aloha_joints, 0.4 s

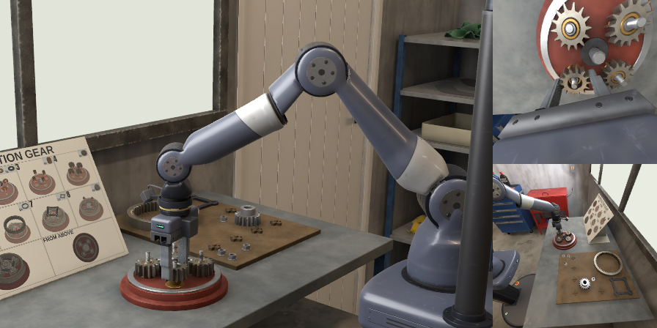R joints -37 52 68 0 60 25, 495 331 68, 0 0 -100, 22 -98 0, 54. Torso joints 542. Base. Camera -532 1414 673, 60 -76 -25, -78 -62 2
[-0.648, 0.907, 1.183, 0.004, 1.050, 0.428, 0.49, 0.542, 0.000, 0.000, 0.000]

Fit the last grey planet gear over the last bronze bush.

[-0.648, 0.926, 1.192, 0.002, 1.023, 0.430, 0.40, 0.542, 0.000, 0.000, 0.000]
